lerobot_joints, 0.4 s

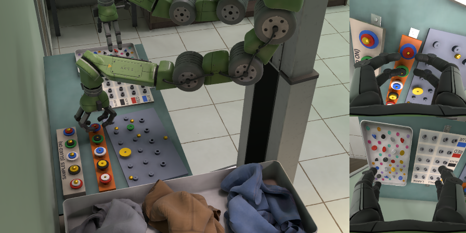R joints 35 -29 97 46 117 151 -8, 395 -419 164, 0 0 -100, 0 100 0, 126, tips 18 -74 147, 18 74 147, -18 74 147, -18 -74 147. L joints -30 22 41 33 38 -115 76, 556 -72 46, 3 -1 -100, -99 -14 -3, 25, tips 18 20 130, 18 -21 131, -18 -20 131, -18 20 130. Torso joints 717. Base. Camera 803 1208 1174, -30 -70 -65, -92 38 0
{"right_j1.pos": 35.1, "right_j2.pos": -28.6, "right_j3.pos": 96.5, "right_j4.pos": 46.0, "right_j5.pos": 117.5, "right_j6.pos": 150.9, "right_j7.pos": -7.7, "right_grip.pos": 100, "right_thumb_x.pos": 18.4, "right_thumb_y.pos": -73.9, "right_thumb_z.pos": 146.7, "right_index_x.pos": 18.4, "right_index_y.pos": 73.7, "right_index_z.pos": 146.7, "right_middle_x.pos": -18.4, "right_middle_y.pos": 73.7, "right_middle_z.pos": 146.7, "right_ring_x.pos": -18.4, "right_ring_y.pos": -73.7, "right_ring_z.pos": 146.7, "left_j1.pos": -29.6, "left_j2.pos": 22.3, "left_j3.pos": 40.8, "left_j4.pos": 32.7, "left_j5.pos": 38.0, "left_j6.pos": -115.3, "left_j7.pos": 75.7, "left_grip.pos": 20, "left_thumb_x.pos": 18.4, "left_thumb_y.pos": 20.3, "left_thumb_z.pos": 130.4, "left_index_x.pos": 18.4, "left_index_y.pos": -20.8, "left_index_z.pos": 130.9, "left_middle_x.pos": -18.4, "left_middle_y.pos": -19.9, "left_middle_z.pos": 130.7, "left_ring_x.pos": -18.4, "left_ring_y.pos": 20.2, "left_ring_z.pos": 130.1, "t1.pos": 717.1, "forward.pos": 0.0, "left.pos": 0.0, "turn_left.pos": 0.0}

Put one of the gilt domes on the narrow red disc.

{"right_j1.pos": 35.2, "right_j2.pos": -28.7, "right_j3.pos": 96.4, "right_j4.pos": 46.2, "right_j5.pos": 117.5, "right_j6.pos": 150.8, "right_j7.pos": -7.6, "right_grip.pos": 100, "right_thumb_x.pos": 18.4, "right_thumb_y.pos": -73.8, "right_thumb_z.pos": 146.7, "right_index_x.pos": 18.4, "right_index_y.pos": 73.6, "right_index_z.pos": 146.7, "right_middle_x.pos": -18.4, "right_middle_y.pos": 73.6, "right_middle_z.pos": 146.7, "right_ring_x.pos": -18.4, "right_ring_y.pos": -73.6, "right_ring_z.pos": 146.7, "left_j1.pos": -34.5, "left_j2.pos": 17.5, "left_j3.pos": 50.2, "left_j4.pos": 27.9, "left_j5.pos": 41.5, "left_j6.pos": -127.4, "left_j7.pos": 95.8, "left_grip.pos": 15, "left_thumb_x.pos": 18.4, "left_thumb_y.pos": 17.8, "left_thumb_z.pos": 129.7, "left_index_x.pos": 18.4, "left_index_y.pos": -15.7, "left_index_z.pos": 129.3, "left_middle_x.pos": -18.4, "left_middle_y.pos": -15.4, "left_middle_z.pos": 129.5, "left_ring_x.pos": -18.4, "left_ring_y.pos": 16.1, "left_ring_z.pos": 129.4, "t1.pos": 717.7, "forward.pos": 0.1, "left.pos": 0.0, "turn_left.pos": 0.0}
